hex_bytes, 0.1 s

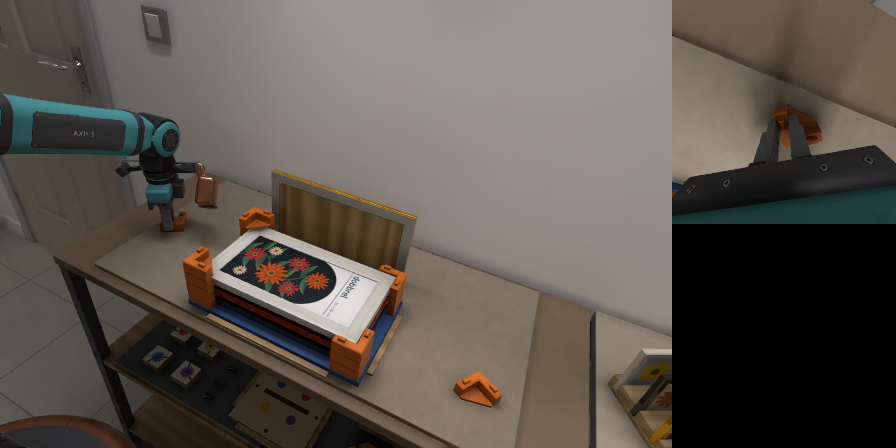R -353 611 832, 0 100 0, -14 0 99, 15. Camera 645, 4 57 82, 100 -8 0

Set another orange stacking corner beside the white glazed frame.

7F77FF7DF800800800FFF
